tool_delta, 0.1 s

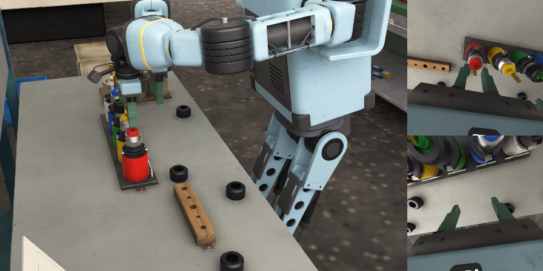R -144 585 1335, -1 100 0, -30 0 95, 72. L -184 546 1090, 0 100 0, -25 0 97, 30. Base. Camera 727, 0 48 88, 100 0 0

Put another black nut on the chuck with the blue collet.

R500500500 L500500486500500500500 B500500500
